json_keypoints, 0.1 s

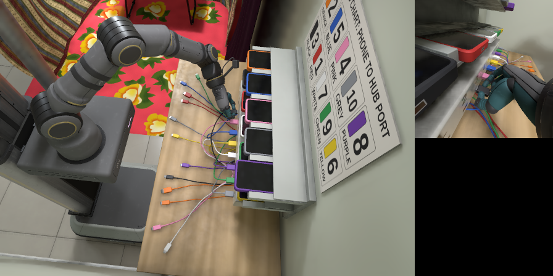R 536 184 72, 59 -4 -81, -3 -100 2, 5, tips 14 26 91, 15 51 92, 5 37 53. Base. Camera 459 -325 832, -1 46 -89, 99 10 4
{"arm": {"points": [465.4, 187.8, 168.7, 536.5, 196.2, 71.5, 535.7, 170.9, 72.1], "thumb": [13.5, 26.3, 90.6], "index": [14.9, 51.1, 92.2], "middle": [5.5, 37.4, 52.8]}, "base": [0.0, 0.0, 0.000]}

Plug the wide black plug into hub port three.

{"arm": {"points": [473.1, 188.3, 168.6, 544.1, 194.1, 71.5, 543.5, 174.1, 72.0], "thumb": [17.3, 45.0, 81.2], "index": [19.1, 33.2, 80.3], "middle": [5.5, 37.4, 52.7]}, "base": [0.1, 0.0, 0.000]}
